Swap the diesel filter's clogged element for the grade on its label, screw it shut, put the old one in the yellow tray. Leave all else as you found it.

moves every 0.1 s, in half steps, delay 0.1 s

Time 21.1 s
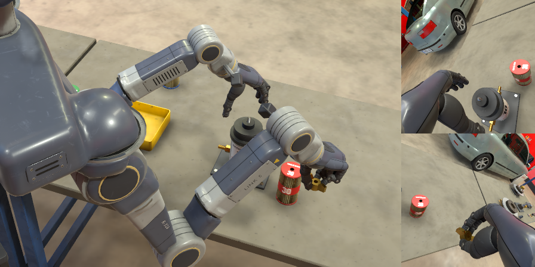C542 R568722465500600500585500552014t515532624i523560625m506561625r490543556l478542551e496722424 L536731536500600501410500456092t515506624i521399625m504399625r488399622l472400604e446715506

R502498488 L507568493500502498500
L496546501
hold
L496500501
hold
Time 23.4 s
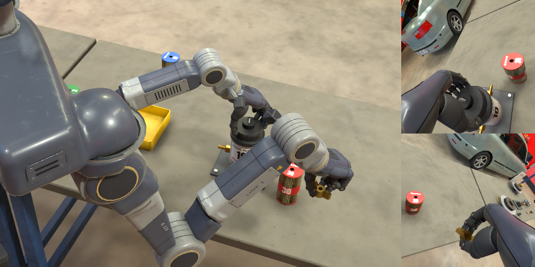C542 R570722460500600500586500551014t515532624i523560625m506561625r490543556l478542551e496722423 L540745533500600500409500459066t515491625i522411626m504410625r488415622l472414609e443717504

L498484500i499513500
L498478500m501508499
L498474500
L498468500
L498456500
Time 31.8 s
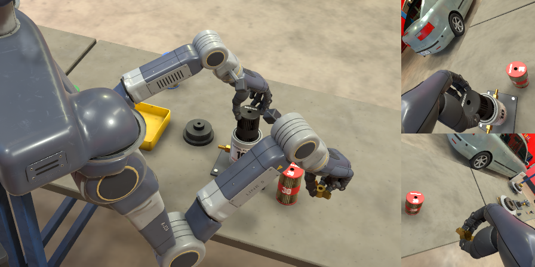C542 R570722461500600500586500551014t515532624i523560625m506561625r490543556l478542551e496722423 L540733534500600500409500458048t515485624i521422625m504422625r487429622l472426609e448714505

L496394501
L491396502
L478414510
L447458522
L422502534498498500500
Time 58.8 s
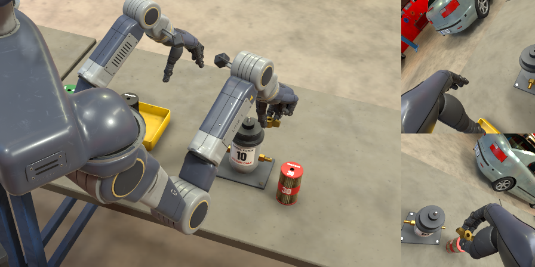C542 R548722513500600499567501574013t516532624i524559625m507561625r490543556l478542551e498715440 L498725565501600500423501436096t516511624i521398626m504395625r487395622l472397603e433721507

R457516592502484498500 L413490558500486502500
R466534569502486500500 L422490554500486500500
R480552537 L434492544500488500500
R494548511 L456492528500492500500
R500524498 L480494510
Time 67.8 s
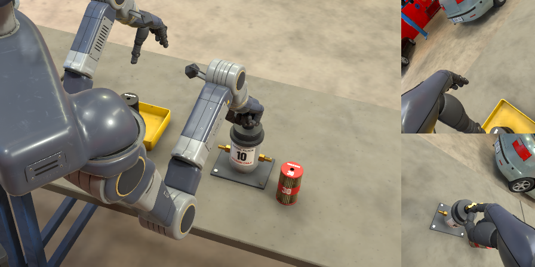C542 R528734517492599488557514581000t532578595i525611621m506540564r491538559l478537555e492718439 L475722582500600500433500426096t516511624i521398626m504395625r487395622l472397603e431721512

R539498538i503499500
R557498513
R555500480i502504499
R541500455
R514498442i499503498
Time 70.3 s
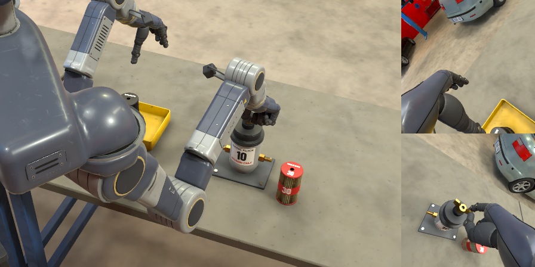C542 R538735516493599488556514582000t532578595i529613620m506540564r491538559l478537555e496716439 L475722582500600500433500426096t516511624i521398626m504395625r487395622l472397603e431721512

R446500506
R453500530
R475500546i502497501
R498498553
R522498545i503501500
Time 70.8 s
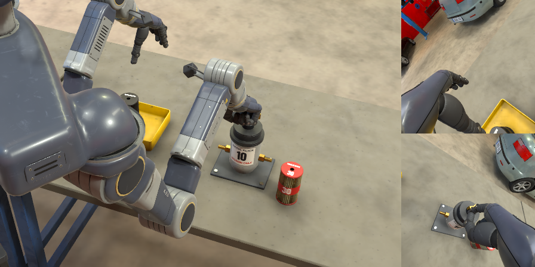C542 R528735519492599488557514581000t532578595i526606623m506540564r491538559l478537555e492717440 L474722582500600500433500426096t516511624i521398626m504395625r487395622l472397603e431721512

R541500530
R552500504
R551498478
R533498458i499502499
R512498447i499503499
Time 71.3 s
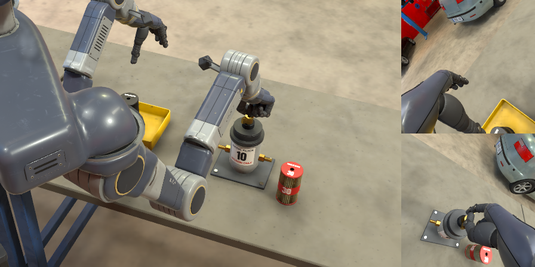C542 R538735525492599488556514582000t532578595i530606623m506540564r491538559l478537555e497712445 L474722582500600500433500426096t516511624i521398626m504395625r487395622l472397603e431721512

R498498457i498503498
R491498474i498501499
R485498483i498499500
R482498486i498498501
R478498489i499496502
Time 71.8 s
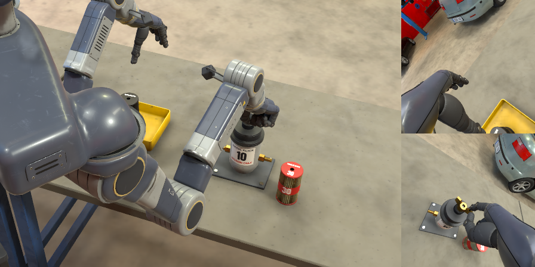C542 R538735516492599489556514581000t532578595i529614619m506540564r491538559l478537555e495716439 L474722582500600500433500426096t516511624i521398626m504395625r487395622l472397603e431721512

R473498491i500494503
R468498496i501492503
R465498501i501490504
R464498505
R464498509i505489505
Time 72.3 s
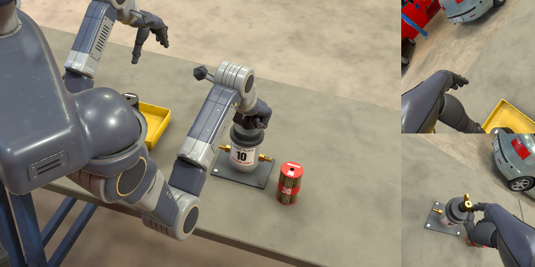C542 R533735515492599488558514580000t532578595i523618617m506540564r491538559l478537555e493718438 L475722582500600500433500426096t516511624i521398626m504395625r487395622l472397603e431721512

R467498510i508488505
Ri510485506
Ri513485506
Ri513482507
R479498504i514483506
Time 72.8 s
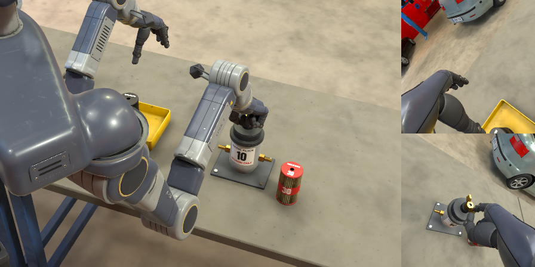C542 R532735516492599489560514579000t532578595i518618617m506540564r491538559l478537555e492718438 L475722582500600500433500426096t516511624i521398626m504395625r487395622l472397603e431721512

R496498499i514480507
R515496495i514481506
R520478494i511481506
R518454489i509482505
R520428480502498498500i506485504
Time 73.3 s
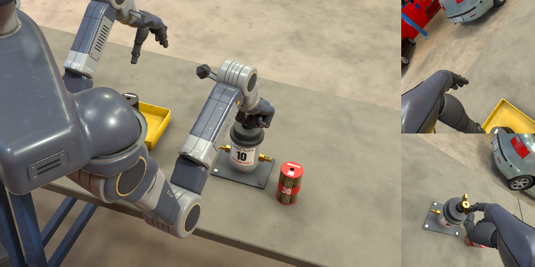C542 R536733515492599488558514580000t532578595i531608622m506540564r491538559l478537555e494717439 L474722582500600500433500426096t516511624i521398626m504395625r487395622l472397603e430721512

R525418464505504497500i502494501
R544438441507512495500i495508498
R558468422507518493500i493512498
R564482411509520494500i495512497
R563484410509520494500i497507498
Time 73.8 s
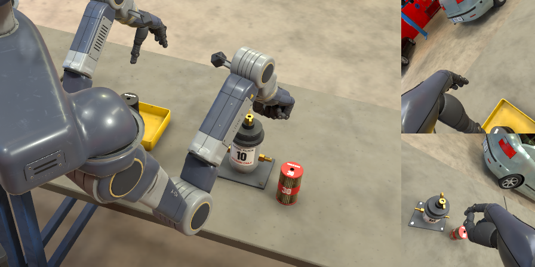C542 R546718503495600493565508575000t532578595i532603624m506540564r491538559l478537555e499715438 L474722582500600500433500426096t516511624i521398626m504395625r487395622l472397603e431721512

R554486421507518493500
R543488439505514495500
R523494466503508496500
R506498489
hold
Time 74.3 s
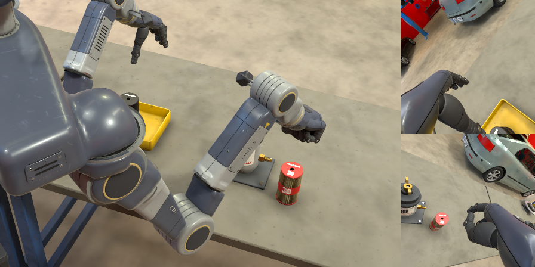C542 R558715485500600500575500566000t532578595i529609622m506540564r491538559l478537555e499718431 L475722582500600500433500426096t516511624i521398626m504395625r487395622l472397603e431721512

hold
hold
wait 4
Rt500498502m500500501
Rt499485515i498499501m500498511r500498504l500500501
Rt493453531i495498502m499510541r500496524l501496513
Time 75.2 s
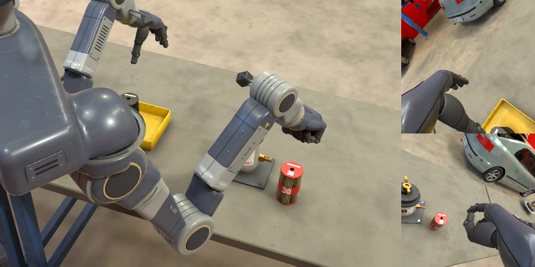C542 R558715485500600500575500566000t532578595i529609622m506540564r491538559l478537555e499718431 L475722582500600500433500426096t516511624i521398626m504395625r487395622l472397603e431721512

Rt488427527i493495502m499541556r497525556l499506540
Rt486430512i495497501m498565545r496563556l495541551
Rt489454499i497498501m499554520r497564534l493570531
Rt493478496m500528502r500541507l496555508
Rm500510499r501516498
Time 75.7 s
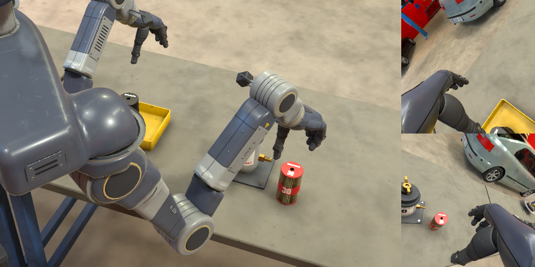C542 R558715485500600500575500566089t518497625i521606624m504596626r487587624l474575610e499718431 L475722582500600500433500426096t516511624i521398626m504395625r487395622l472397603e431721512

Rt499496499r500510498l500509495
Rl499506497
hold
Rr500501500
hold
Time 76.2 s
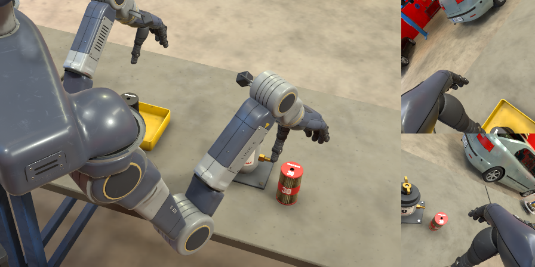C542 R558715485500600500575500566096t515488623i521605624m504606625r487607621l472603603e499718431 L475722582500600500433500426096t516511624i521398626m504395625r487395622l472397603e431721512

hold
hold
hold
hold
hold
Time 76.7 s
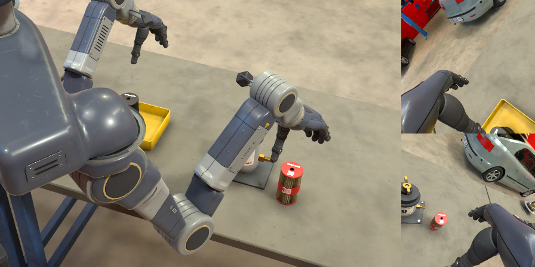C542 R558715485500600500575500566096t515488623i521605624m504606625r487607621l472605602e499718431 L475722582500600500433500426096t516511624i521398626m504395625r487395622l472397603e431721512

hold
hold
hold
hold
hold
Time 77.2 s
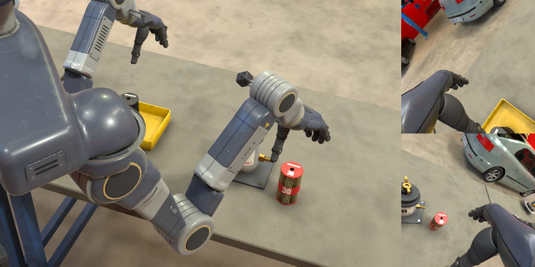C542 R558715485500600500575500566096t515488623i521605624m504606625r487607621l472605602e499718431 L475722582500600500433500426096t516511624i521398626m504395625r487395622l472397603e431721512

done
